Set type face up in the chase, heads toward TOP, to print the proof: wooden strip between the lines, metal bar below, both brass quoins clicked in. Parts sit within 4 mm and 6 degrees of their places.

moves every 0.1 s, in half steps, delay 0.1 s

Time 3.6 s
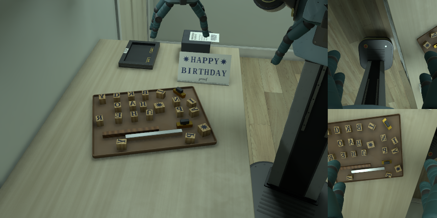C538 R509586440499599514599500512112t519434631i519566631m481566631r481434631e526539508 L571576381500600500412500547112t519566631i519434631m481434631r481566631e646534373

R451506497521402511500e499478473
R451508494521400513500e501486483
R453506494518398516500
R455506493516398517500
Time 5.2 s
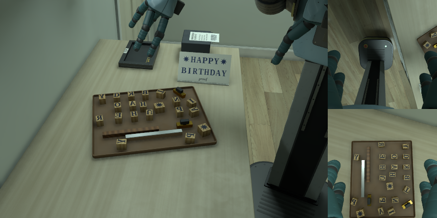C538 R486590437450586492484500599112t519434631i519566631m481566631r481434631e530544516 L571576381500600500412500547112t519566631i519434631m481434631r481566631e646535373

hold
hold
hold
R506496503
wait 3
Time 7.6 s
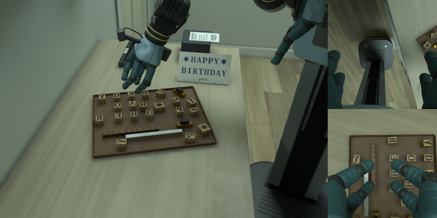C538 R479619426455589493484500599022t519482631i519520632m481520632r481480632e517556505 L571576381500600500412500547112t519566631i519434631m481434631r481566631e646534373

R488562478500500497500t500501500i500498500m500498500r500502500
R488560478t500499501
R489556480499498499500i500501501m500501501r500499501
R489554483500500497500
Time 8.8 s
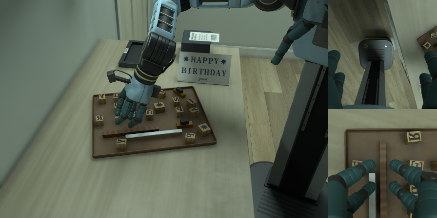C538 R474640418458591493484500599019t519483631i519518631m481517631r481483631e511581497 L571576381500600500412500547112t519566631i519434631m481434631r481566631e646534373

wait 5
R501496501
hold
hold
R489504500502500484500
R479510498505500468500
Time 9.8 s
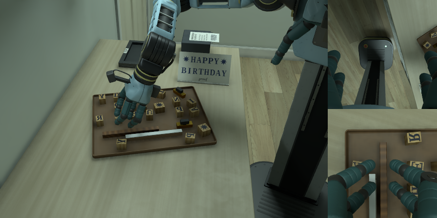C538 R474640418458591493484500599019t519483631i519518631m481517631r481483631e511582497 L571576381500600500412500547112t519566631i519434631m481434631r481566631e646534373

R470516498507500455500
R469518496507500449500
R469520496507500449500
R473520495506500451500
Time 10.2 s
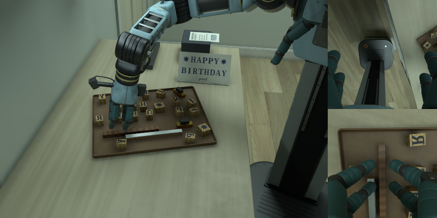C538 R469643418481598497484500599019t519483631i519518631m481517631r481483631e511589491 L571576381500600500412500547112t519566631i519434631m481434631r481566631e646534373

R485524495505498465500
R494528497
R500532500
R503532503
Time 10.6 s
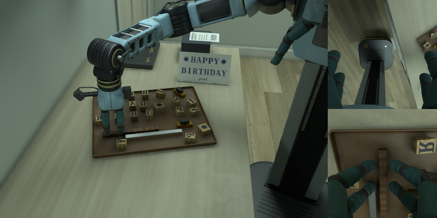C538 R466648417500600500483500599019t519483631i519518631m481517631r481483631e511596480 L571576381500600500412500547112t519566631i519434631m481434631r481566631e646534373

R503528503
R503522500
R503512500
hold
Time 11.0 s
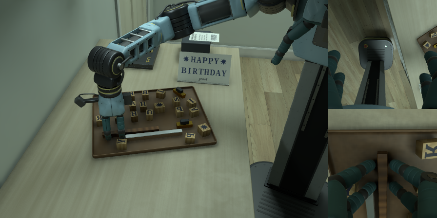C538 R466652417500600500483500599019t519483631i519518631m481517631r481483631e511597480 L571575381500600500412500547112t519566631i519434631m481434631r481566631e646534373

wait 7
Rt500499499
hold
hold
hold
Rt500501501i500498500m500498500r500502500
R503496500t500503501i500495500m500495500r500505500
Rt500504500i500495500
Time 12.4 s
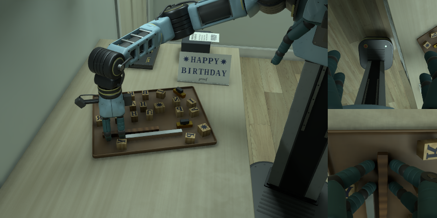C538 R466652417500600500483500599019t519482631i519517631m481517631r481483631e511597480 L571576381500600500412500547112t519566631i519434631m481434631r481566631e646534373

Rt500501500i500499500m500499500r500501500
R501488501t500506497i500491496m500490496r500510496
R503478503t500512495i500481491m500481491r500519491
R503464503t500517492i500474486m500474486r500526486
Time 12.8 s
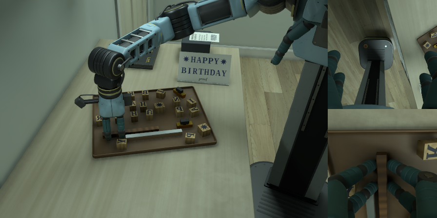C538 R466652417500600500483500599012t519486631i519513631m481514631r481486631e511597480 L571576381500600500412500547112t519566631i519434631m481434631r481566631e646534373

R504450502t500518491i500473484m500472483r500529483
R503440500t500518491i500472484m500471483r500529483
R503434503500502500500t500518491i500472483
R502434520500508500500m500471482r500530482
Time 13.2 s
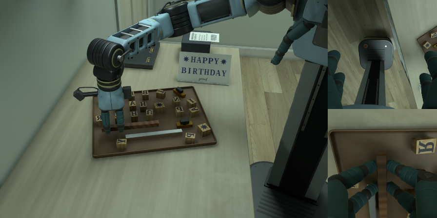C538 R466644417500600500483500599008t519487629i519511630m481512630r481488630e510594480 L571576381500600500412500547112t519566631i519434631m481434631r481566631e646534373

R503438544500518500500
R502448589499534499500
R503458629500548500500
R507470650501558499500e525308620
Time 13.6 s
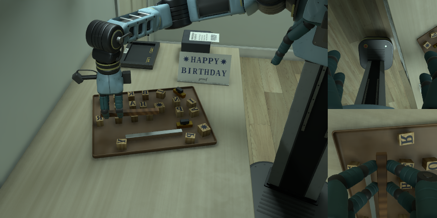C538 R466636423499600499492501600008t519487629i519511630m481512630r481488630e510590486 L571576381500600500412500547112t519566631i519434631m481434631r481566631e646534373

R511478655501562499500e543280592
R514484660501566499500
R512490670500570500500
R509494681499574499500
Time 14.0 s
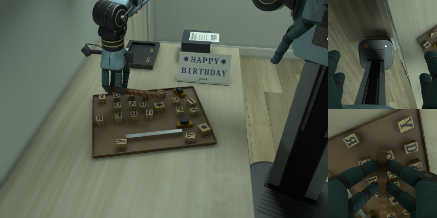C538 R467633446500600500523500597008t519488629i519511630m481512630r481488630e515559504 L571575382500600500412500547112t519566631i519434631m481434631r481566631e646535373

R507496686499574499500
R509496687500574500500
R511496684500574500500
R514496682501574499500
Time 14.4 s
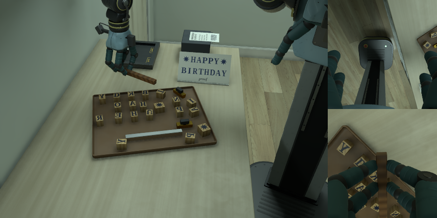C538 R468633478500600499563501578008t519488629i519511630m481512630r481488630e529541513 L571575382500600500412500547112t519566631i519434631m481434631r481566631e646535373

R516498680501574499500
R516498680503572500500
R516498680503572500500
R517498682503574500500
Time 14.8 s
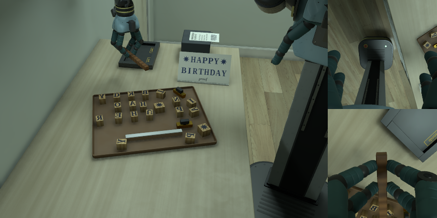C538 R470633503500600499586500551008t519488629i519511630m481512630r481488630e535539517 L571576381500600500412500547112t519566631i519434631m481434631r481566631e646535373

R517500682501574499500
R517514676501572499500
R516534669503570500500
R514550632503556500500
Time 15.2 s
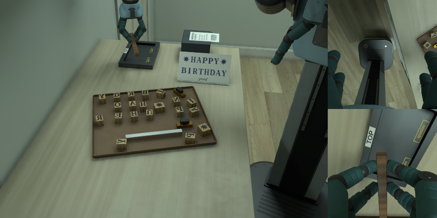C538 R472633531500600499599500514008t519488629i519511630m481512630r481488630e538541521 L571576381500600500412500547112t519566631i519434631m481434631r481566631e646535373

R510558589503536500500
R507546545503518500500
hold
R503510506
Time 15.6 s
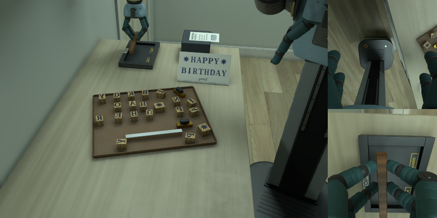C538 R474642548501600499599499488008t519488629i519511630m481512630r481488630e535549524 L571576382500600500412500547112t519566631i519434631m481434631r481566631e646535373

hold
R503500503501500501500
hold
hold
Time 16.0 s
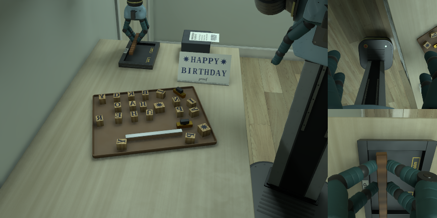C538 R474643549500600500599500488008t519488629i519511630m481512630r481488630e535549524 L571576381500600500412500547112t519566631i519434631m481434631r481566631e646535373

R507502496507504499500
R512506492514506498500
R510512490517506498500e490488487
R507518493514504498500
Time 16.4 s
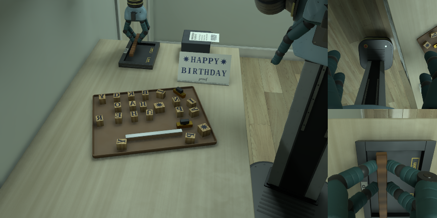C538 R474644548501600504599500486008t519488629i519511630m481512630r481488630e535548523 L571575382500600500412500547112t519566631i519434631m481434631r481566631e646535373

R504520496
R503520497
R502516493
R502510487
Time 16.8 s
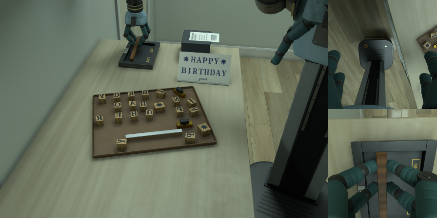C538 R475647548502600509599500485008t519488629i519511630m481512630r481488630e533548522 L571576382500600500412500547112t519566631i519434631m481434631r481566631e646534373

R502506490497500503500
R502508496494500503500
R501512499490500504500
R501514501489500502500
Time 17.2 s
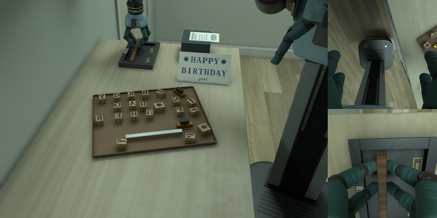C538 R475649547501600508599500484008t519488629i519511630m481512630r481488630e533548522 L571575382500600500412500547112t519566631i519434631m481434631r481566631e646534373

R501514501489500502500
R503514503490500501500
R504510502493500501500
hold
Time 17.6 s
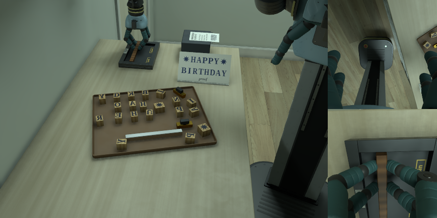C538 R475651547500600501599500485008t519488629i519511630m481512630r481488630e534551524 L571576381500600500412500547112t519566631i519434631m481434631r481566631e646535373

R503500500
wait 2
Rt500509496i500485493m500484492r500516492
Rt500501500i500501500m500499500r500499500
Rt500498500i500502500m500502500r500498500
Rt500496500i500504500m500504500r500496500
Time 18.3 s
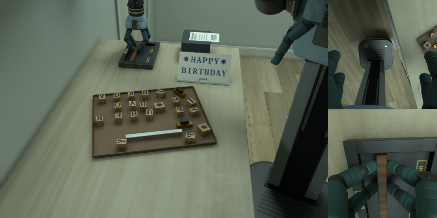C538 R475652547500600500599500485011t519486630i519513630m481513631r481487631e534552524 L571576381500600500412500547112t519566631i519434631m481434631r481566631e646534373

Rt500496500i500503500
hold
Ri500504500m500504500r500496500
Rt500498501
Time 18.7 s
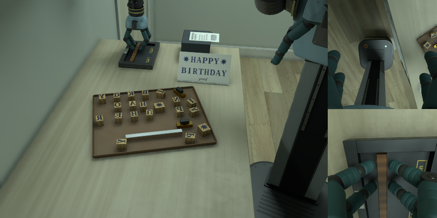C538 R475652547500600500599500485017t519482630i519516630m481516630r481484630e534552524 L571576381500600500412500547112t519566631i519434631m481434631r481566631e646534373

Rt500498501i500503501
Rt500498501i500502501m500502501
Rr500499501
Ri500501500
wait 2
R501484501t500501500i500499500m500498500r500501500
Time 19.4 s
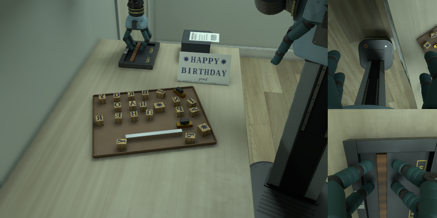C538 R475652547500600500599500485024t519480631i519520631m481521631r481480631e534552524 L571576381500600500412500547112t519566631i519434631m481434631r481566631e646534373

R501470501
R503448500m500499500
R504434496500498500500i500499500
R507424472503488500500
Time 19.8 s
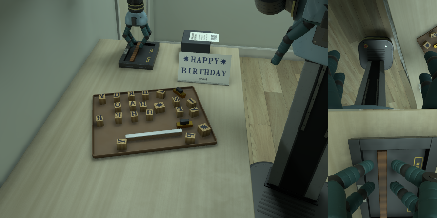C538 R474647547500600501599500485022t519481631i519520631m481519631r481481631e535550524 L571576381500600500412500547112t519566631i519434631m481434631r481566631e646534373

R507422441504474499500
R512436398510456499500
R514456363513442499500
R518474341514434500500
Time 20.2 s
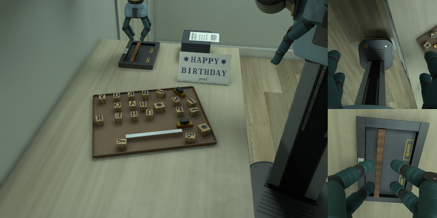C538 R475636537500600504600500499022t519481631i519519631m481519631r481481631e539540522 L571575382500600500412500547112t519566631i519434631m481434631r481566631e646534373

R519488331514430503500e500448453
R521494327514428503500e494456450
R521498327514428506500e489464447
R524498327513428507500
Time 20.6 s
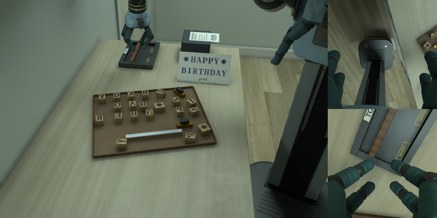C538 R478633511495599512593500536022t519481631i519519631m481519631r481481631e539530514 L571576381500600500412500547112t519566631i519434631m481434631r481566631e646534373

R525498325511428509500
R526500327511428509500e474500472
R526500327510428510500e466522491
R525498328508428512500e458530490
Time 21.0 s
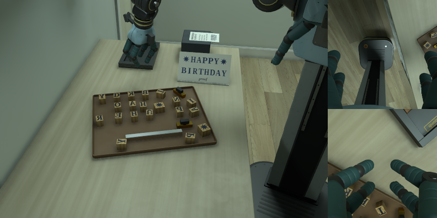C538 R481633484485598517572499569022t519481631i519519631m481519631r481481631e537526505 L571576381500600500412500547112t519566631i519434631m481434631r481566631e646535373

R525496328507428513500
R526496327505430514500
R529496327502430514500
R531498328501430516500
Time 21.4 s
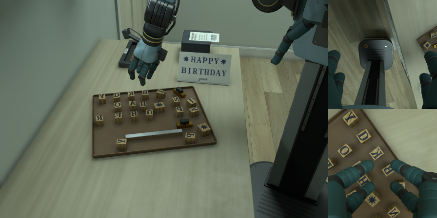C538 R484633457473595514540498591022t519481631i519519631m481519631r481481631e529530501 L571576382500600500412500547112t519566631i519434631m481434631r481566631e646534373

R531500331498430516500
R530512334498432516500e440554427
R527526342497436514500e445550415
R525540375497448511500
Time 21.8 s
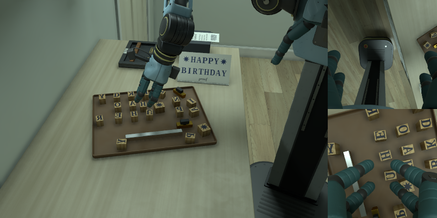C538 R488633430462592503504498600022t519481631i519519631m481519631r481481631e520537492 L571576382500600500412500547112t519566631i519434631m481434631r481566631e646534373

R518546414496464507500
R513536452
hold
hold
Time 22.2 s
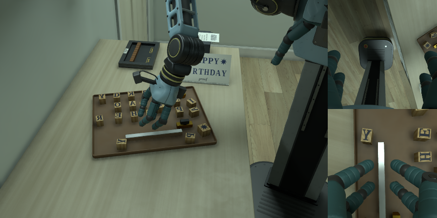C538 R490640416458591495485499599022t519481631i519519631m481519631r481481631e514542480 L571576381500600500412500547112t519566631i519434631m481434631r481566631e646534373

hold
hold
hold
R504506504502500484500
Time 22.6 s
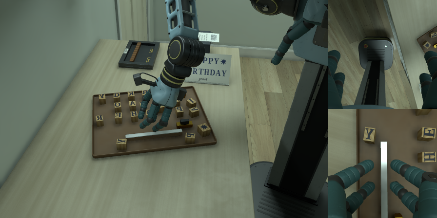C538 R490640415459591493484500599022t519481631i519519631m481519631r481481631e514543479 L571576381500600500412500547112t519566631i519434631m481434631r481566631e646534373

R507510504504500469500
R510516505506500456500
R511518503507500452500
R513518505507500449500
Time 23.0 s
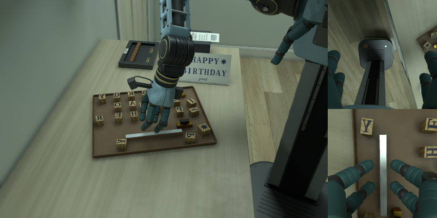C538 R491643416474596496484500599022t519481631i519519631m481519631r481481631e513545481 L571575381500600500412500547112t519566631i519434631m481434631r481566631e646534373

R513520505509500451500
R511522503504500463500
R507528502502500479500
R506532503
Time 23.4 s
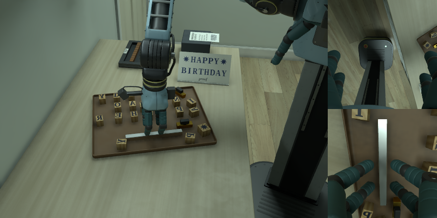C538 R493646416498600500484500599022t519481631i519519631m481519631r481481631e511551481 L571576381500600500412500547112t519566631i519434631m481434631r481566631e646534373

R504532502
R503528500
R503522500
hold
